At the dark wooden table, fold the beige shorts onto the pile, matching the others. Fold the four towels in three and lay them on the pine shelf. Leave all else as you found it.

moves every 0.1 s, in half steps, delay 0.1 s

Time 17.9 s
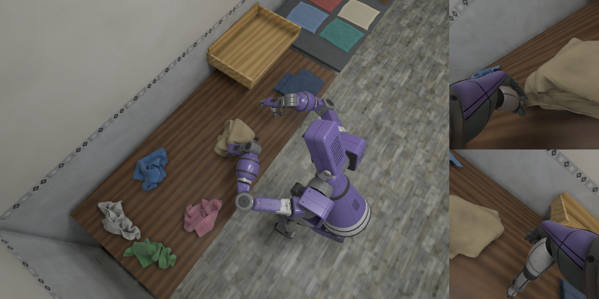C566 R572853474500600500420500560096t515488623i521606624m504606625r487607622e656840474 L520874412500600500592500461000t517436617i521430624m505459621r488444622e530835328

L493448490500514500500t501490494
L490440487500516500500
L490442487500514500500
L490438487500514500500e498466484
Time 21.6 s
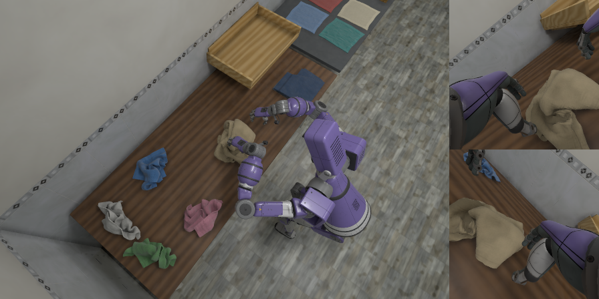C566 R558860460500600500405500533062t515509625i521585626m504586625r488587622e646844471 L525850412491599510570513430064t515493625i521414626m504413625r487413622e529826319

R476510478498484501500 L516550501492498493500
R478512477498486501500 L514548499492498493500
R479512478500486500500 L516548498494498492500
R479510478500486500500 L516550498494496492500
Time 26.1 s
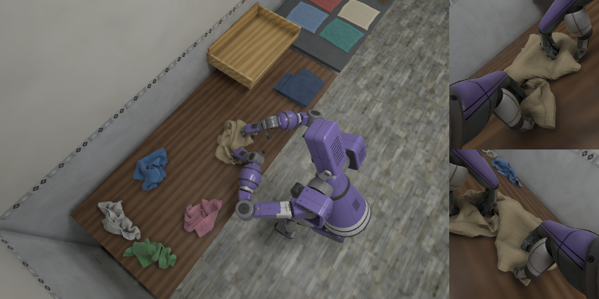C566 R545889449492600501401492514040t515519625i521574625m504575625r488574622e644859465 L531890412498600502573503432039t515481625i521426626m504428625r488428622e532844320

Rt500505500i500495500m500496501r500494500 Lt500495500i500506500m500505500r500506499
R503508500499500496500t500505500i500494500m500496501r500494500 Lt500495500i500507500m500505500r500506499
R503508500t500505500i500494500m500495500r500494499 L500504500t500495500i500507500m500505500r500506500
Rt499505500i500494500m500495500r500493499 L500504500499500498500t500495500i500507500m500505500r500505500
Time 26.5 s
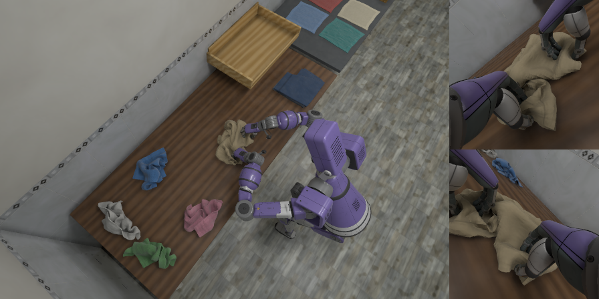C566 R545889449492600501401492513029t516525625i521568626m504570625r488568622e643859465 L531890412498600502573503432027t515476625i521433626m504435625r488435621e532844320

Rt499505499i500493499m500495500r500494499 Lt500494500i500508499m500505500r500505500
Rt500506499i500493499r500495500 Lt500494500i500509499m500505500r500506500
Ri500493500m500496501r500495500 Lt500494500i500508499m500505500r500505500
R503510500499500496500t500505500i500494500m500496501r500495500 Lt500493499i500507499m500505500r500506500
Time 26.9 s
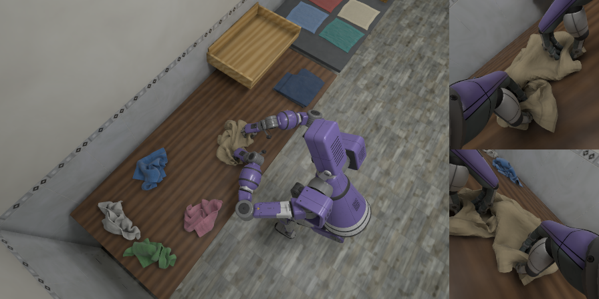C566 R544889449492600501401492513021t515528624i521563626m504566625r487563622e643859465 L531890412498600502573503432015t515471625i521440626m504440625r487441622e532844320

Ri500493499m500495500r500494499 Lt500492499i500507499m500505500r500506500
Rt500506500i500491499m500494500r500493499 Lt500492499i500507499m500506499r500506500
R503512500499502496500t500502499m501500500r500493499 Lt500497499i499507499m500507499r500506499
Ri500492499m500501500 Li499507499m500502499r500506499
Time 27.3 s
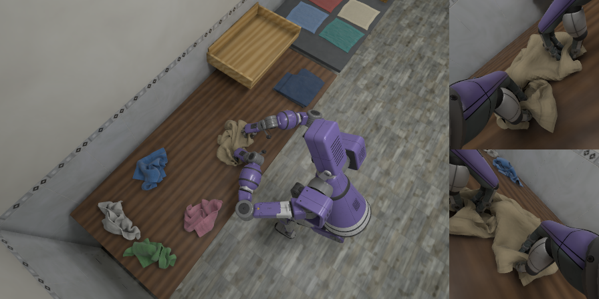C566 R544889449493600501401493513017t515529625i521559626m504563626r487559622e643858465 L531890412498600502573503432010t515469625i522444626m504443626r487447622e532844320

Rt500510498i499494498m500497499r500495500 Lt501489497i499505498m501503498r500503499
Rt501522494i499488495m500494498 Lt502476493i499511495m501506497
Rt503533488i498482492m501491497 Lt504466487i499516492m501509496
Rt503532486i499482491m501491497r501497499 Lt504465485i498519491m501510495
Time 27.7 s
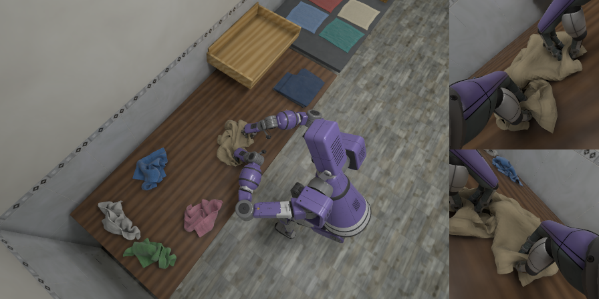C566 R544888449493600502401493514008t516534624i521554626m504560624r487555623e642858465 L531890412498600502573503432006t515467625i521446626m504444626r487451621e532844320

hold
Rt503528487i502482492r501497499 Lm500510496
hold
Ri503481492m500495498r500497499 Lr500501501
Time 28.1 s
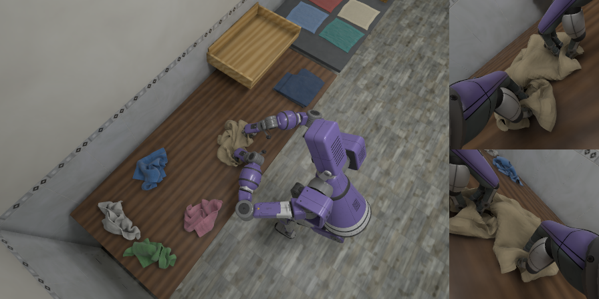C566 R545889449494600502401493514003t515537623i516554625m505556623r487554623e642858465 L531890411498600502573503432002t518464625i525447626m504446625r487452621e532844320

Rt504528487m500494498 Lt501467485m501509495
Ri502480492r500496499 Lm501509495
hold
Rt501529487
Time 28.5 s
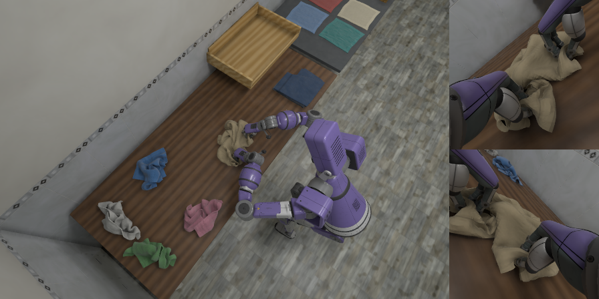C566 R545889449494600502401493514003t517537624i521554626m504555623r487552622e642858465 L531890411498600502573503432002t518464625i525447626m504447625r487453622e532844320

Ri498480491m500494498
Rr501497499 L498506501
R505502504t502530486i498479491e502506499 L497496500
R508486504498504497500 L494478499
R509472506r500497499 L492464499501500502500t501468485
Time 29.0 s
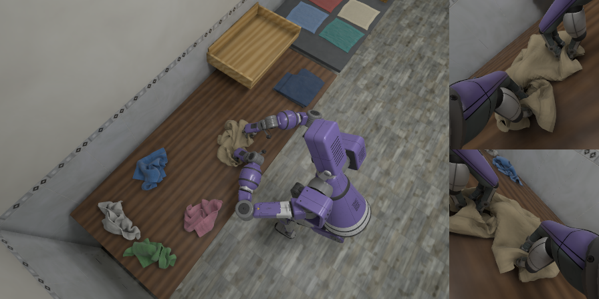C566 R545888449494600501401494514002t518537624i522553626m504555624r487551622e642859465 L531889411498600502573502432001t518463625i525447626m504447625r487453622e532843320

R509462506500504500500m500494498 L492458499i494519492e495474496
R509448508501508502500t502531486r500498500 L489446498502500503500e494468495
R512428513501512504500 L482428499504504505500m500509496e494464492
R515416516502514506500i497478490m501494497r500498500 L479416498506506505500t502468485i495520491e496464488
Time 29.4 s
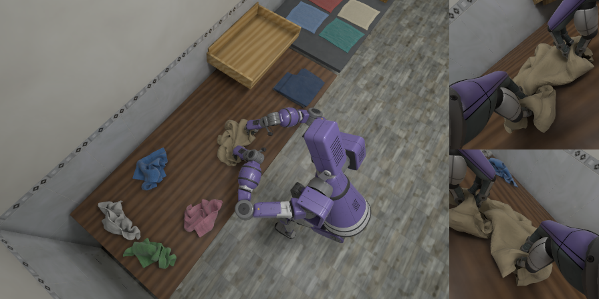C566 R548876452493600502402493521002t517537624i522554626m504554624r487549622e643854467 L528876411496600504572506431001t517463624i524446626m504447625r487453622e530836318

R515416516503516508500t502531485 L479416498508506507500e497466490
R515414516503516508500 L479416498506506508500i496521491m501509496e497464490
R516414518500514507500 L477414500505504506500e497464492
R515416516500514507500 L477416500506504505500t502468485e498466491
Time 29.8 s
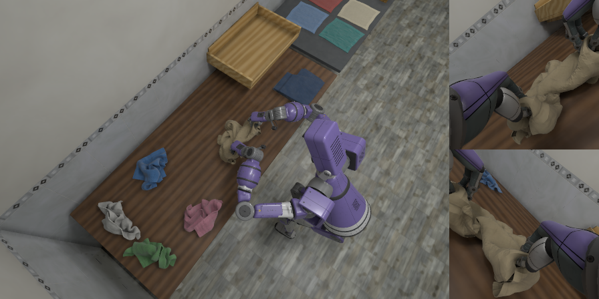C566 R551857455487599504406487531002t517537624i522554626m505554624r487548622e643846470 L523857411491599509569513428000t516462624i520445627m503448625r487453622e529829316

R515414516503514508500 L479414498508506507500i499523490m502510495e500466493
R511416514506512511500 L482414499509504508500e500468497
R507416512506510515500 L487416500514502512500e502470496
R504416509509506518500 L491416502516500515500
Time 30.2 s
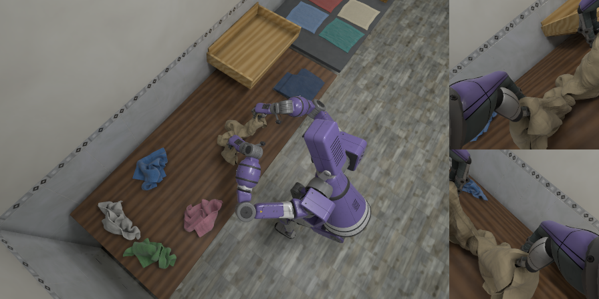C566 R553838459479597509411477540001t517537624i522554627m505554624r487548622e642838471 L519838411485597517565523428000t517461624i521445627m505447626r487453622e530822315

R505416506510504520500 L492416503518500517500
R504420509510506520500 L492420503516500515500
R503416510511506522500 L492414503516500515500
R503416508511506522500 L492416503516500515500
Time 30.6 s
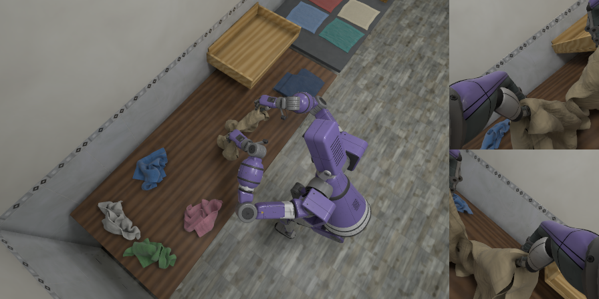C566 R553822461467593517416463541001t517538624i522554627m505554624r487548622e642833472 L517822412475593527562537431000t517461624i521445627m505447626r487453622e530818314

R503418508510506520500e492474499 L491418502518500517500e506474498
R504442505506504515500m500493497e490482497 L494440499514500512500
R501474502 L497474500
hold
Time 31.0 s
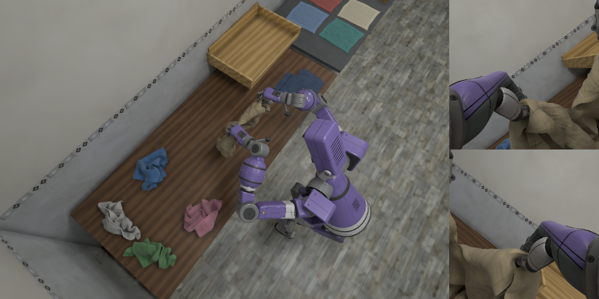C566 R553807462456587523424450541001t516538624i522554627m504554624r487548622e641828472 L515807413466587537558550436000t517461624i521444627m505447626r487453622e530813314

hold
hold
hold
hold
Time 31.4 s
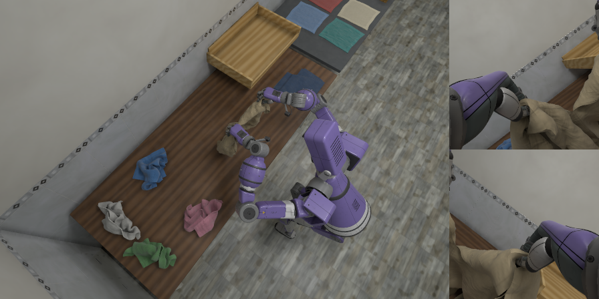C566 R553807462456587523424450541001t516538624i522554627m504554625r487548622e640827472 L515807413466587537558550436000t517461624i521444627m505447626r487453622e530813314

hold
hold
hold
hold
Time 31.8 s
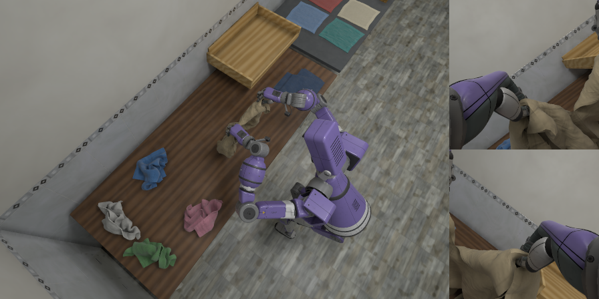C566 R553807462456587523424450541001t516538624i522554627m504554625r487548622e640828472 L515807413466587537558550436000t517461624i521444627m505447626r487453622e530813314

hold
hold
hold
hold
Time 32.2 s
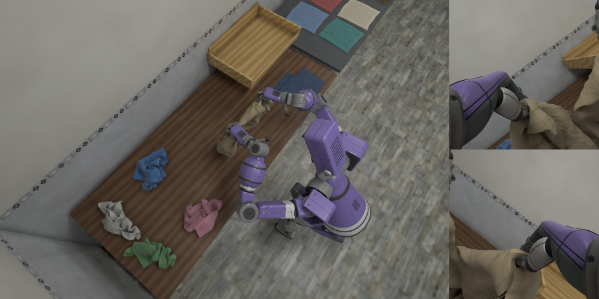C566 R553807462456587523424450541001t516538624i522554627m504554625r487548622e640828472 L515807413466587537558550436000t517461624i521444627m505447626r487453622e530813314

hold
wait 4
R502470509505500506500 L494472495506500505500
R503442518507500512500 L487442492510500510500
R506432518506500515500 L483430490513500510500
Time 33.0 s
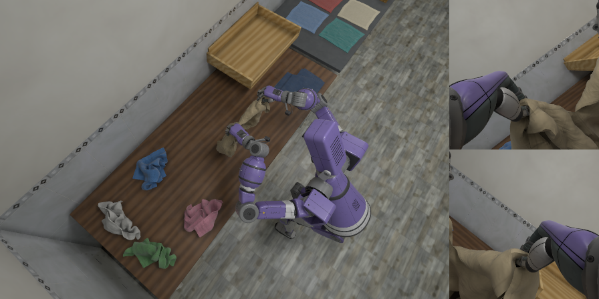C566 R553801464452584526426446539001t516538624i522554627m504554625r487548622e641825472 L513801412463584540556554438000t517461624i521444627m505447626r487453622e531812314

R506432518509500516500 L481430492514500512500
R503434520509500516500 L481434492512500513500
R503434520508500517500 L483434490512500513500e504484492
R506434521508500517500 L484434492514500512500e505480496
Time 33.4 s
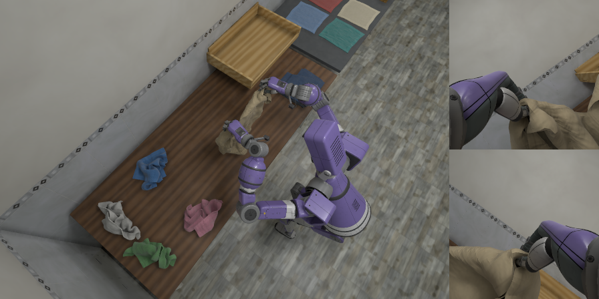C566 R554785469442576530433435536001t517538624i522554627m504555625r487548622e641820472 L509785411456576548550565443000t517461624i521444627m505447626r487453622e531809313

R506438518508500514500 L484438492513500510500e503486498
R503462510506500508500 L491462494508500507500
hold
hold
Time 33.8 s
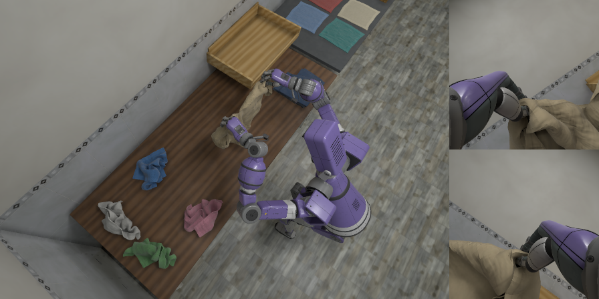C566 R554777471438571533437429533001t517538624i522555627m504555625r487548622e641818472 L507777410452571552547571447000t517461624i521444627m505447626r487453622e532807313

L500500500
hold
hold
hold
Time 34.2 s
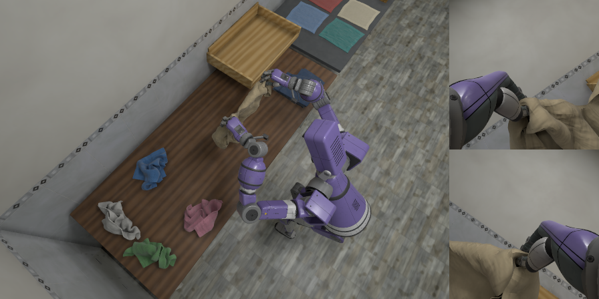C566 R554777471438571533437429533001t517538624i522555627m504555625r487548622e641818472 L507777410452571552547571447000t517461624i521444627m505447626r487453622e532807313

hold
hold
hold
hold
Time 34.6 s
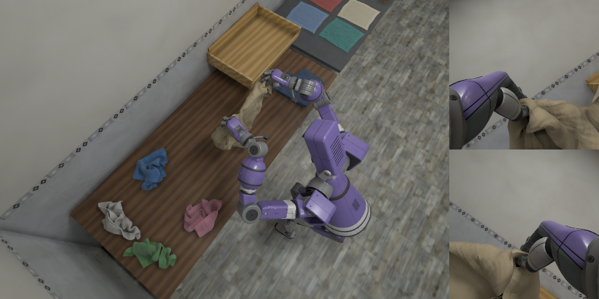C566 R554777471438571533437429533001t517538624i522555627m504555625r487548622e641818472 L507777410452571552547571447000t517461624i521444627m505447626r487453622e532807313

hold
hold
hold
hold
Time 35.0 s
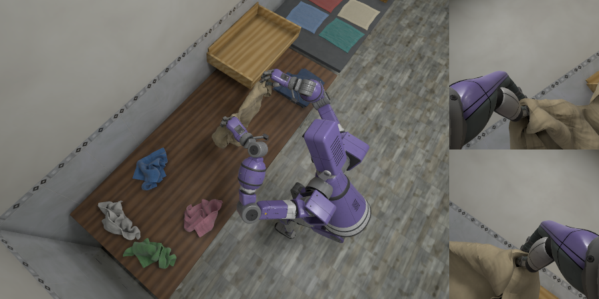C566 R554777471438571533437429533001t517538624i522555627m504555625r487548622e641818472 L507777410452571552547571447000t517461624i521444627m505447626r487453622e532807313

hold
hold
hold
hold
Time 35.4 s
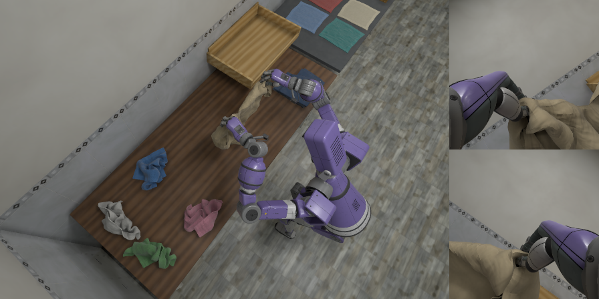C566 R554777471438571533437429533001t517538624i522555627m504555625r487548622e641818472 L507777410452571552547571447000t517461624i521444627m505447626r487453622e532807313

hold
hold
hold
hold
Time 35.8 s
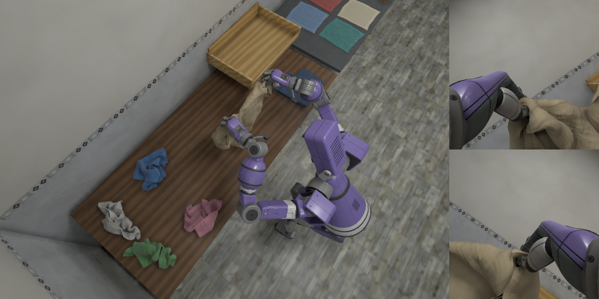C566 R554777471438571533437429533001t517538624i522555627m504555625r487548622e641818472 L507777410452571552547571447000t517461624i521444627m505447626r487453622e532807313

hold
hold
hold
hold
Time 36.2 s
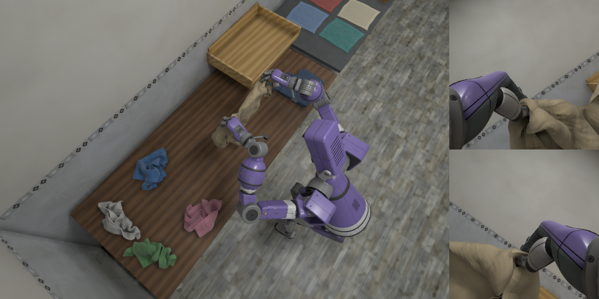C566 R554777471438571533437429533001t517538624i522555627m504555625r487548622e641818472 L507777410452571552547571447000t517461624i521444627m505447626r487453622e532807313

hold
hold
hold
hold
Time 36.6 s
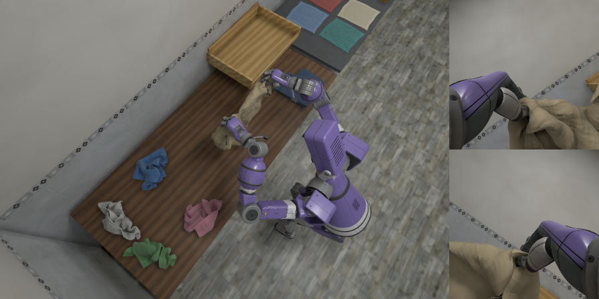C566 R554777471438571533437429533001t517538624i522555627m504555625r487548622e641818472 L507777410452571552547571447000t517461624i521444627m505447626r487453622e532807313

hold
hold
hold
hold
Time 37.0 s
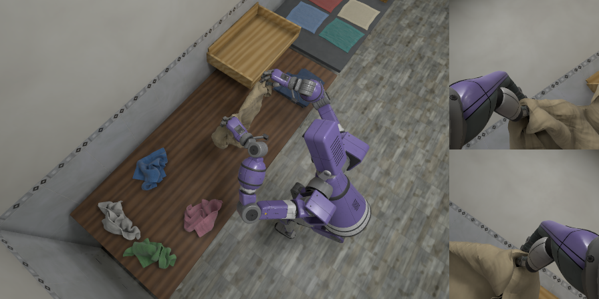C566 R554777471438571533437429533001t517538624i522555627m504555625r487548622e641818472 L507777410452571552547571447000t517461624i521444627m505447626r487453622e532807313

hold
hold
hold
hold
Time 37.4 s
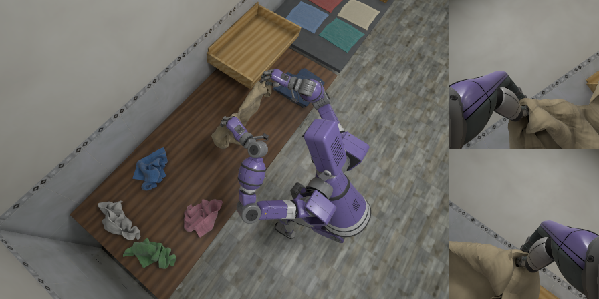C566 R554777471438571533437429533001t517538624i522555627m504555625r487548622e641818472 L507777410452571552547571447000t517461624i521444627m505447626r487453622e532807313

hold
hold
hold
hold
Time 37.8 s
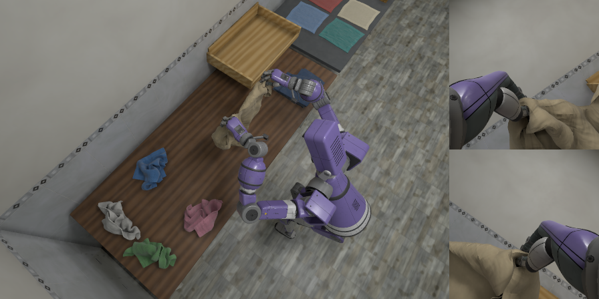C566 R554777471438571533437429533001t517538624i522555627m504555625r487548622e641818472 L507777410452571552547571447000t517461624i521444627m505447626r487453622e532807313

hold
hold
hold
hold
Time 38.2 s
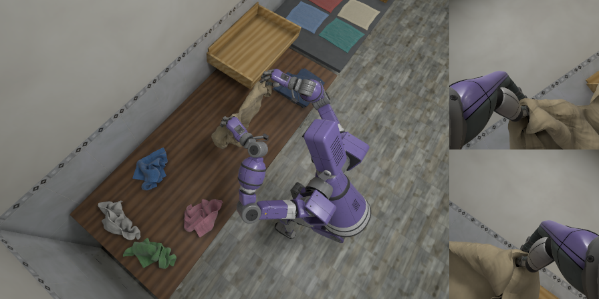C566 R554777471438571533437429533001t517538624i522555627m504555625r487548622e641818472 L507777410452571552547571447000t517461624i521444627m505447626r487453622e532807313

hold
hold
hold
hold
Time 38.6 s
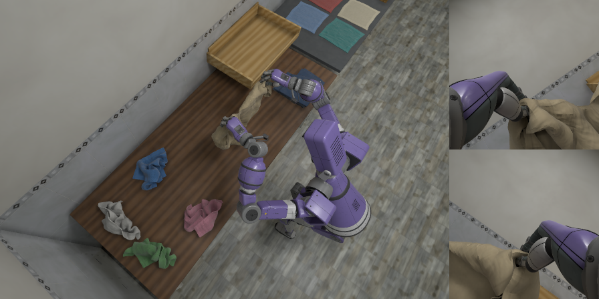C566 R554777471438571533437429533001t517538624i522555627m504555625r487548622e641818472 L507777410452571552547571447000t517461624i521444627m505447626r487453622e532807313

hold
hold
hold
hold
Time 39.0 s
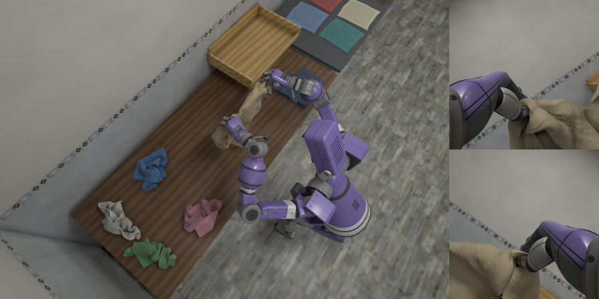C566 R554777471438571533437429533001t517538624i522555627m504555625r487548622e641818472 L507777410452571552547571447000t517461624i521444627m505447626r487453622e532807313

hold
hold
hold
hold
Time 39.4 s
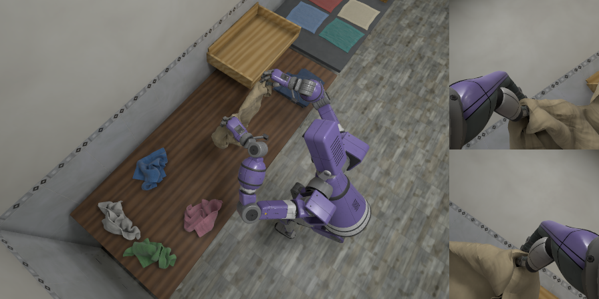C566 R554777471438571533437429533001t517538624i522555627m504555625r487548622e641818472 L507777410452571552547571447000t517461624i521444627m505447626r487453622e532807313

hold
hold
hold
hold
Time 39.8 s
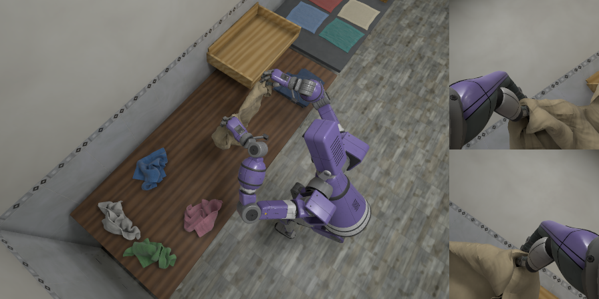C566 R554777471438571533437429533001t517538624i522555627m504555625r487548622e641818472 L507777410452571552547571447000t517461624i521444627m505447626r487453622e532807313

hold
hold
hold
R470510520 L475510524
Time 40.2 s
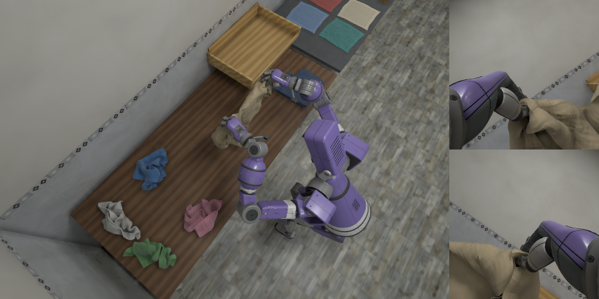C566 R554777471438571533437429533001t517538624i522555627m504555625r487548622e641818472 L507777410452571552547571447000t517461624i521444627m505447626r487453622e532807313

R441522537e467516490 L449522549
R425530547 L435530559
R428526547 L436526558
R431524545 L439524556
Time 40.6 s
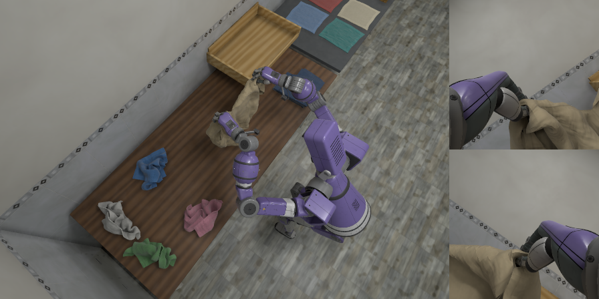C566 R540782481438571533437430533001t517538624i522555627m504555625r487548622e634821470 L494782422453571552547570447000t517461624i521444627m505447626r487453622e531809322

R434528542e480494490 L443526553e502506546
R447542535e492504496 L453542543e501516532
R463554528 L466554531e496526515
R468560521 L471560525
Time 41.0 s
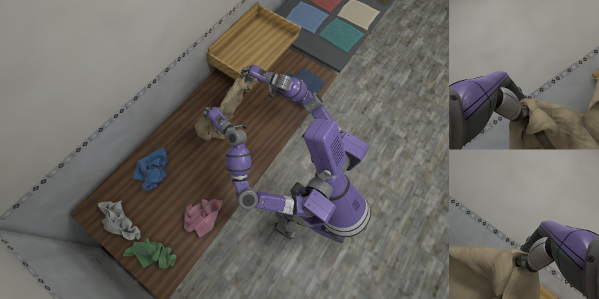C566 R528791488438571533437430533001t517538624i522555627m504555625r487548622e631822468 L484791431453571552547571447000t517461624i521444627m505447626r487453622e531813329

R473560518 L476560521
R497558500496500495500 L498560504496500495500
R523556480493500488500 L525556484490500490500
R535552471492500486500 L538550471487500490500
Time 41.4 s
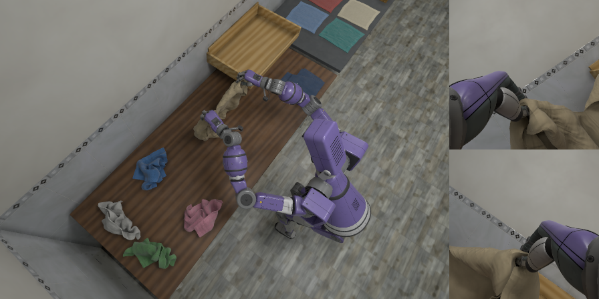C566 R526803489440573532435432534001t517538624i522555627m504555625r487548622e632827468 L482804433454573551549568446000t517461624i521444627m505447626r487453622e530818330

R537554469492500486500 L540552470487500490500
R535556471492500483500 L538556474488500487500e498508471
R535554471492500483500 L536554475488500487500e499504468
R535554471491500484500 L538552474486500488500e500508473
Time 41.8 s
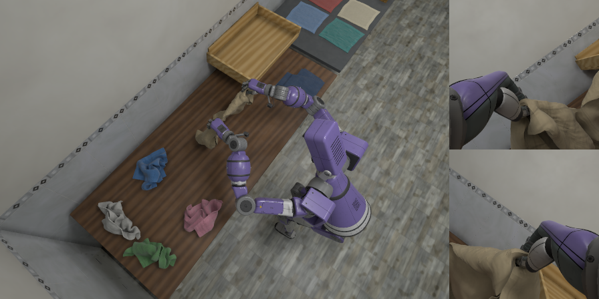C566 R535817482450582527428443538001t517538624i522554627m504554625r487548622e639833471 L492817426461582543555557439000t517461624i521445627m505447626r487453622e529821321

R537556469491500484500 L538556471486500488500e500512477
R539552465492498483500 L541554469486502488500
R545560463491496482500 L546562465485504486500
R548560461491496482500t502531486 L549560463485504486500
